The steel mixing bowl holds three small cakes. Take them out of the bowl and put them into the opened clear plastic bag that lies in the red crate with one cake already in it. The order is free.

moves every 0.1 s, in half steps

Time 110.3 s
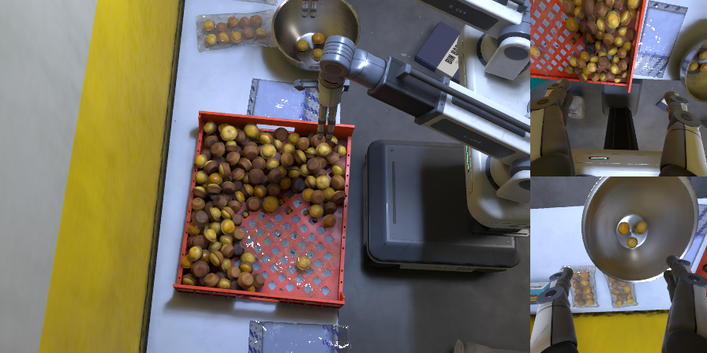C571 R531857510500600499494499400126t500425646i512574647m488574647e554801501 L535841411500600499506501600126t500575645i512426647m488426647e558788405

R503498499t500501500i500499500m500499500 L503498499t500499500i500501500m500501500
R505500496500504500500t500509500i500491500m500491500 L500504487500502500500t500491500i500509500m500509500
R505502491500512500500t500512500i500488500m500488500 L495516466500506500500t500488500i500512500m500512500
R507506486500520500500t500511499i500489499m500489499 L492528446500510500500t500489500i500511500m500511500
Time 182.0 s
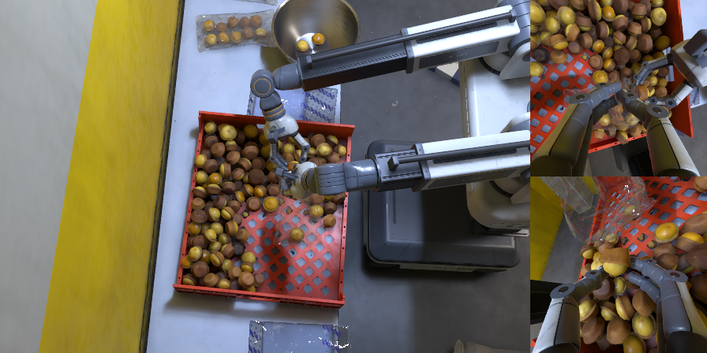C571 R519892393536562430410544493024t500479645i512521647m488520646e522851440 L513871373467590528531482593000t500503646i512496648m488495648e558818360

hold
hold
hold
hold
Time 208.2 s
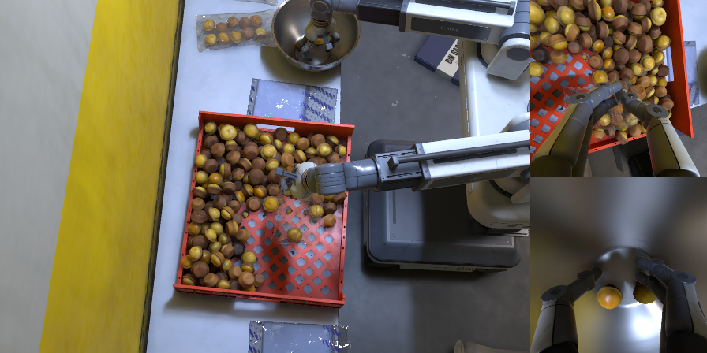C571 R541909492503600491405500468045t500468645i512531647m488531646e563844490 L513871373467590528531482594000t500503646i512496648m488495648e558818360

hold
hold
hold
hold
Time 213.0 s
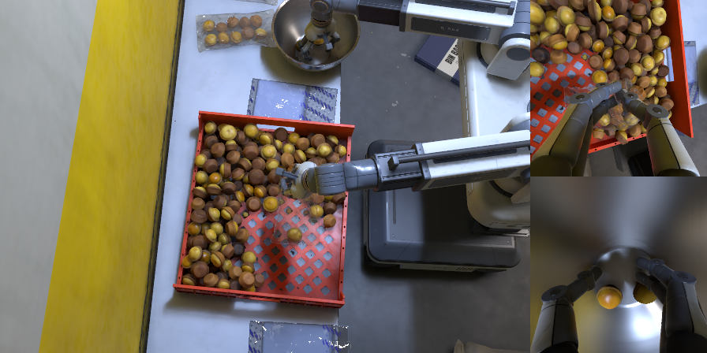C571 R541909492503600491405500468045t500468645i512531647m488531646e563844490 L513871373467590528531482594000t500503646i512496648m488495648e558818360

hold
hold
hold
hold
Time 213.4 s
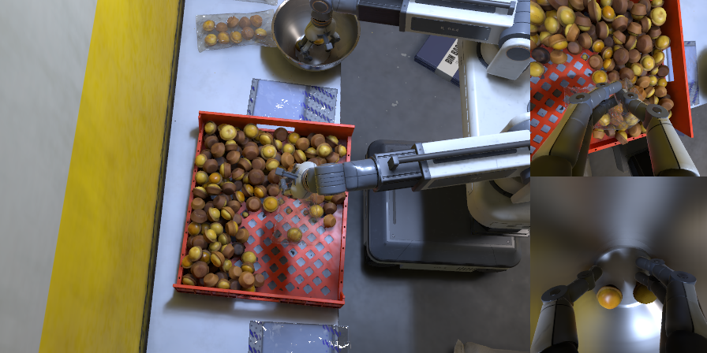C571 R541909492503600491405500468045t500468645i512531647m488531646e563844490 L513871373467590528531482594000t500503646i512496648m488495648e558818360

hold
hold
hold
hold
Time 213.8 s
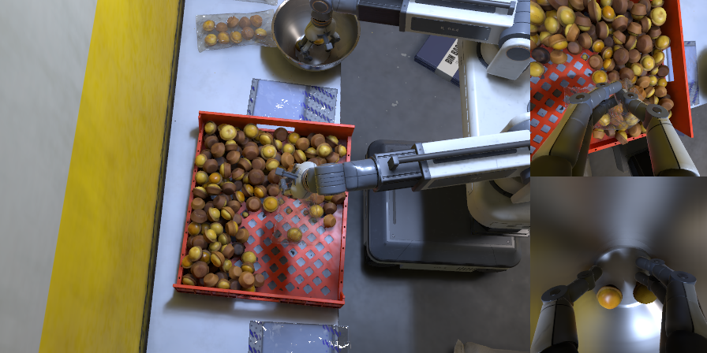C571 R541909492503600491405500468045t500468645i512531647m488531646e563844490 L513871373467590528531482594000t500503646i512496648m488495648e558818360

hold
hold
hold
hold
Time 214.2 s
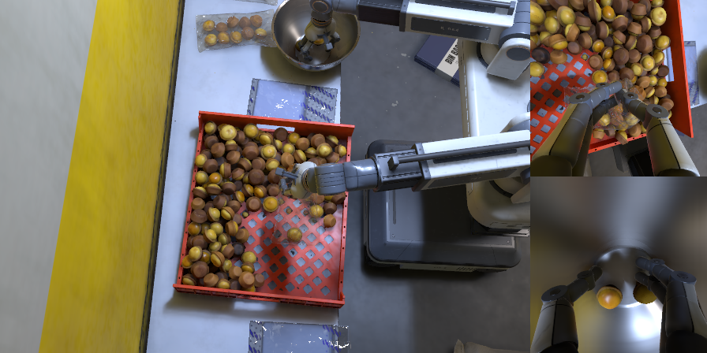C571 R541909492503600491405500468045t500468645i512531647m488531646e563844490 L513871373467590528531482594000t500503646i512496648m488495648e558818360

hold
hold
hold
hold
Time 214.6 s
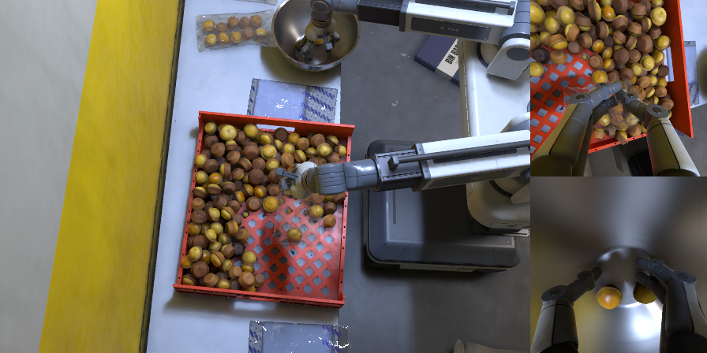C571 R541909492503600491405500468045t500468645i512531647m488531646e563844490 L513871373467590528531482594000t500503646i512496648m488495648e558818360

R503474504502508501500t500497500i500503500m500503500 L505494496504500502500
R503452506502518501500 L507490490505500503500
R502448513504528500500 L508486484507500504500
R502458517504534500500 L508484484509500505500
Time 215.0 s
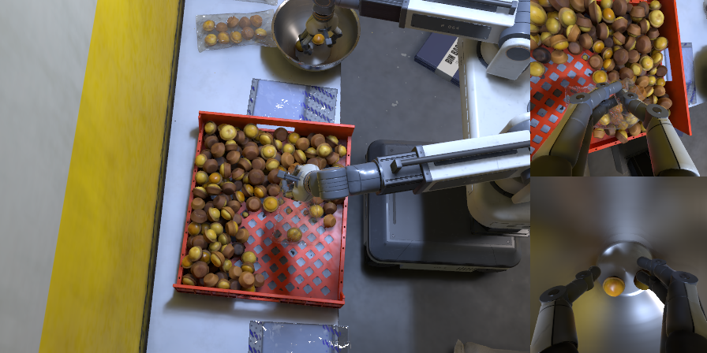C571 R541901494502600493402500480050t500466645i512533647m488533646e564838491 L514870371466589531531479593000t500503646i512496648m488496648e560818357

R502470522504536500500t500499500 L508486484511500506500
R502478522504538500500 L508486484511500506500
R502486522505538498500 L509486482510500503500
R503490524505538498500 L509484482510500503500
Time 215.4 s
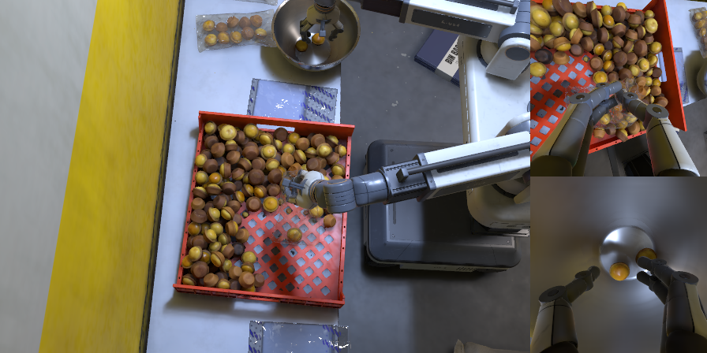C571 R541897498500600496400501507051t500465645i512534647m488534646e565834493 L516868368463585538532474591000t500503646i512496648m488496648e563818352

R503492524504536500500 L509486482509500505500
R503492524506536501500 L510486485509500505500
R502492522506534501500 L509486482511500506500
R502492517504528500500 L509486482511500506500
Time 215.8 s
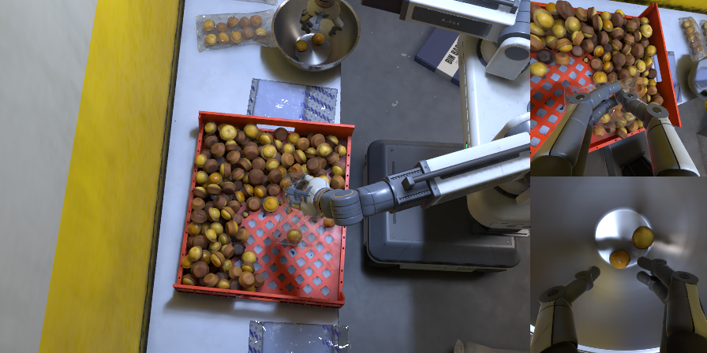C571 R541896503500600499405500531051t500465645i512534647m488534646e565833495 L517865365460581542532469589000t500503646i512496648m488496648e566817346

R502494510502516501500 L509488482509500505500
R503496504500506500500 L508488484509500505500
L507490486508500502500
L507492490506500501500
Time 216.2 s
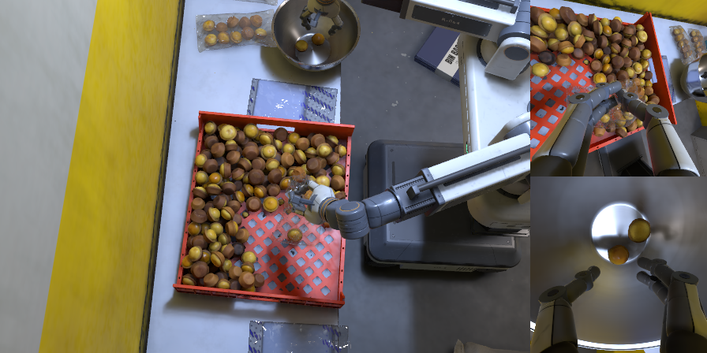C571 R541895505500600500409500540051t500465645i512534647m488534646e565833496 L519863362458577548533464587000t500503646i512496648m488496648e568818341

L505494496504500502500
hold
hold
hold
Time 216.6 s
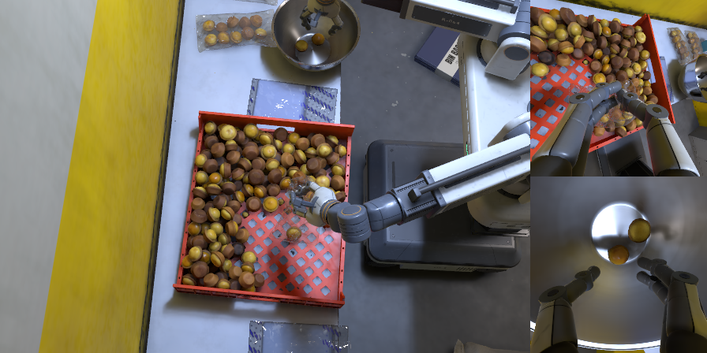C571 R541895505500600500408500540051t500465645i512534647m488534646e565833496 L519862361457576550534462586000t500503646i512496648m488496648e568818340

hold
hold
hold
hold
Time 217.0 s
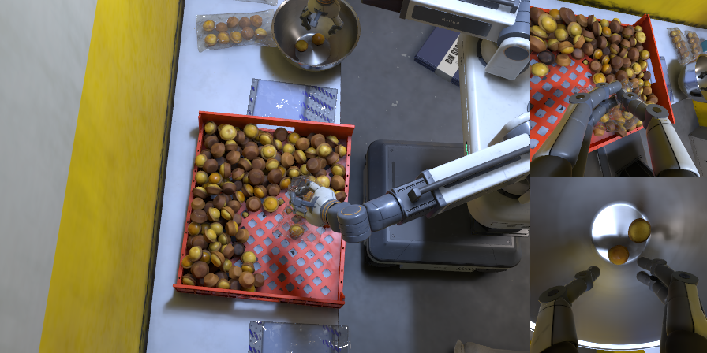C571 R541895505500600500408500540051t500465645i512534647m488534646e565833496 L519862361457576550534462586000t500503646i512496648m488496648e568818340

hold
hold
hold
hold
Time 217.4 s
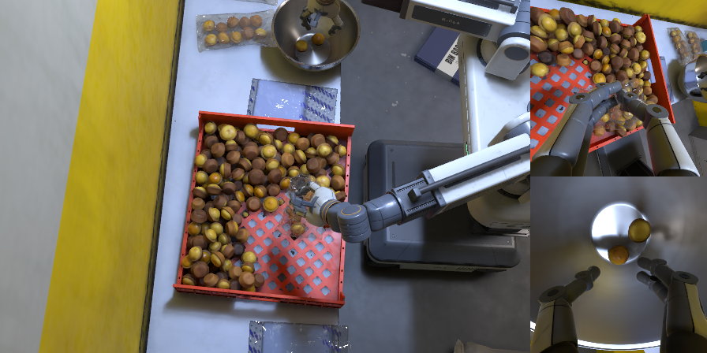C571 R541895505500600500408500540051t500465645i512534647m488534646e565833496 L519862361457576550534462586000t500503646i512496648m488496648e568818340

hold
hold
hold
hold
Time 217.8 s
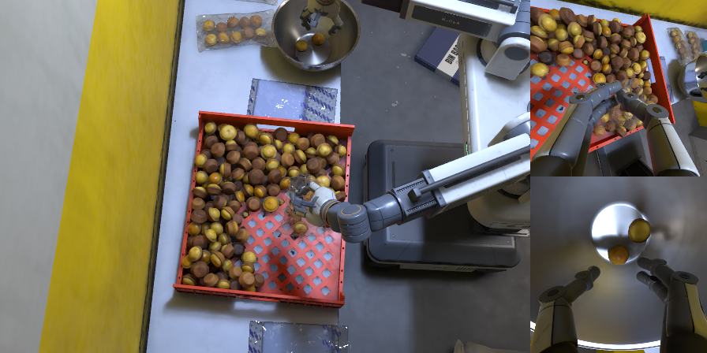C571 R541895505500600500408500540051t500465645i512534647m488534646e565833496 L519862361457576550534462586000t500503646i512496648m488496648e568818340

hold
hold
hold
hold
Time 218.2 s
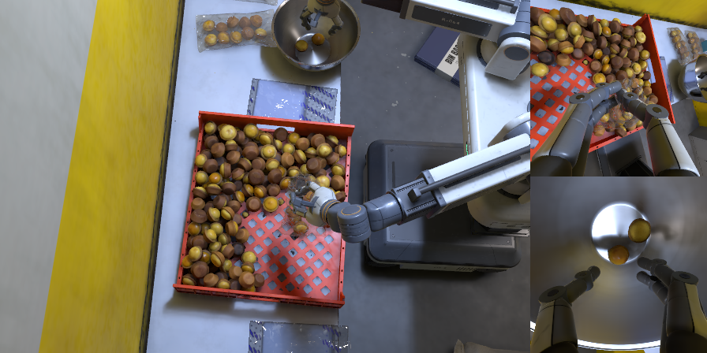C571 R541895505500600500408500540051t500465645i512534647m488534646e565833496 L519862361457576550534462586000t500503646i512496648m488496648e568818340

hold
hold
hold
hold
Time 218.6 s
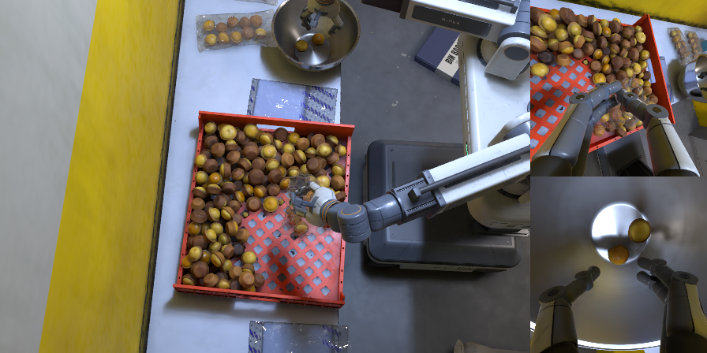C571 R541895505500600500408500540051t500465645i512534647m488534646e565833496 L519862361457576550534462586000t500503646i512496648m488496648e568818340

hold
hold
hold
hold
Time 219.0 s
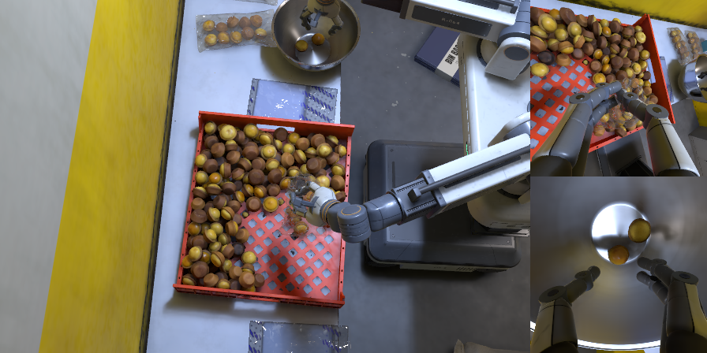C571 R541895505500600500408500540051t500465645i512534647m488534646e565833496 L519862361457576550534462586000t500503646i512496648m488496648e568818340

hold
hold
hold
hold
R499516497500506500500
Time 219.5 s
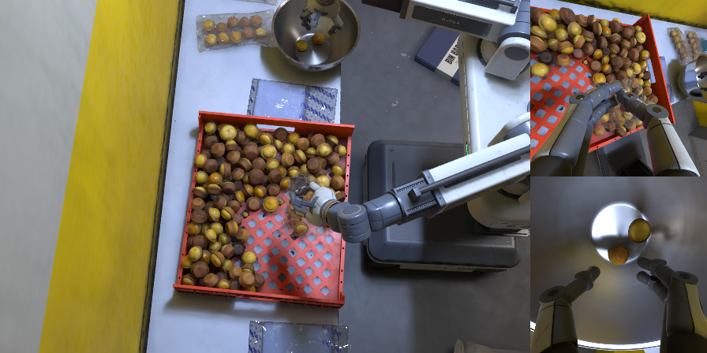C571 R541895505500600500408500540051t500465645i512534647m488534646e565833496 L519862361457576550534462586000t500503646i512496648m488496648e568818340

R499534493500514500500
R499544493500514500500
R500546496502510501500
R501542498502506501500
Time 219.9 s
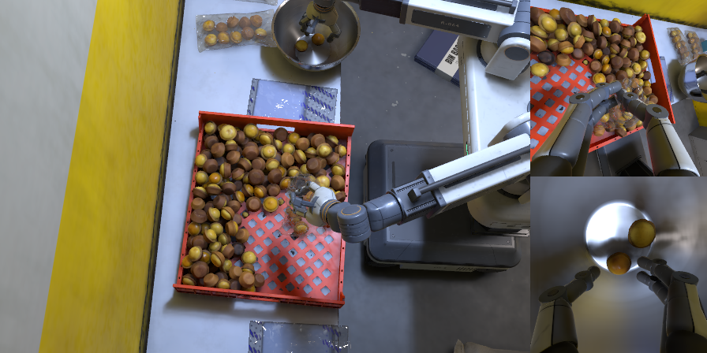C571 R541904504500600500412500548051t500465645i512534647m488534646e564840495 L519862361457576550534462586000t500503646i512496648m488496648e568818340

R503534499
R503520499
hold
hold
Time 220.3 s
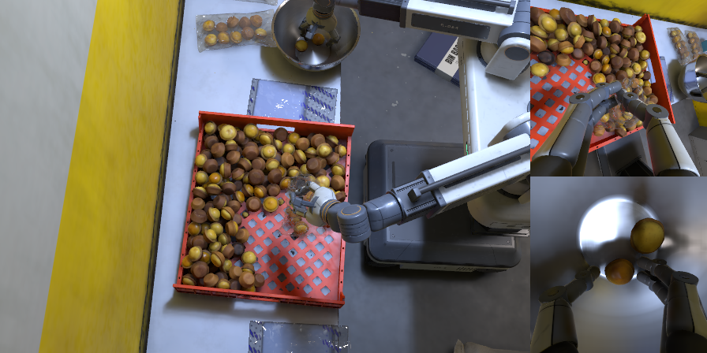C571 R541909504500600501413500549051t500465645i512534647m488534646e565844495 L519862361457576550534462586000t500503646i512496648m488496648e568818340

hold
Rt500508500i500492500m500492500
Rt500502500i500498500m500499500
Rt500502500i500498500m500499500
Rt500505500i500495500m500495500
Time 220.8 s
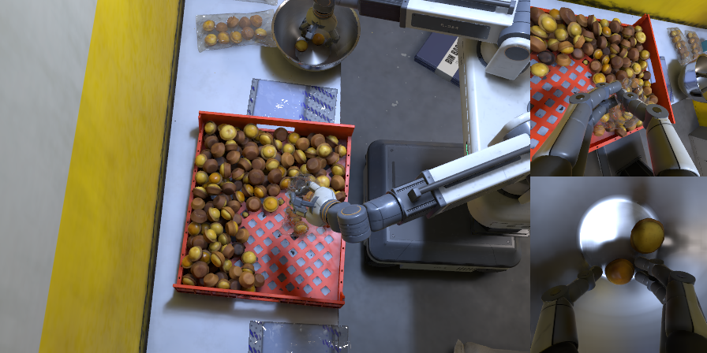C571 R541909503500600501413500549045t500468645i512530647m488531646e565844495 L519862361457576550534462586000t500503646i512496648m488496648e568818340

Rt500505500i500495500m500495500
Rt500505500i500495500
Rt500501500i500499500m500499500
Rt500502500i500498500m500498500
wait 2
Rt500502500i500498500m500498500
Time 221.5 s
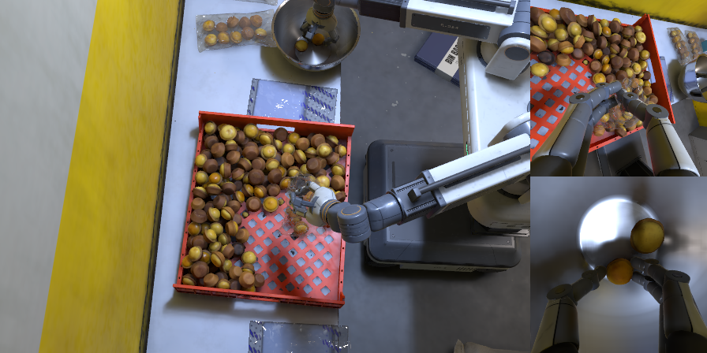C571 R541909503500600501413500549033t500475645i512524647m488525646e565844495 L519862361457576550534462586000t500503646i512496648m488496648e568818340

hold
Rt500502500
Ri500498500m500498500
R500490500
R500474500
R502460501t500501500
